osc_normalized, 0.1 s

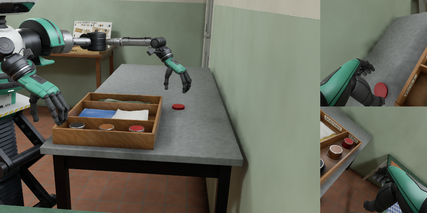R 421 -160 990, 1 1 -100, 94 33 1, 63, tips 15 8 125, 21 86 126, 3 86 125, -12 86 122, -27 88 109. L 548 496 943, 0 0 -100, -100 7 0, 76, tips 15 -1 124, 21 -92 126, 4 -92 125, -13 -93 121, -28 -94 108. Base. Camera 1070 -822 1325, -39 86 -32, 91 42 3

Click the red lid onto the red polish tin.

[0.000, 0.000, 0.000, 0.000, 0.000, 0.000, -0.31, 0.000, 0.000, 0.000, 0.000, 0.000, 0.000, 0.000, 0.000, 0.000, 0.000, 0.000, 0.000, 0.000, 0.000, 0.000, 0.016, 0.070, -0.069, 0.000, 0.000, 0.000, -0.57, 0.000, 0.000, 0.000, 0.000, 0.000, 0.000, 0.000, 0.000, 0.000, 0.000, 0.000, 0.000, 0.000, 0.000, 0.000, 0.000, 0.000, 0.000]
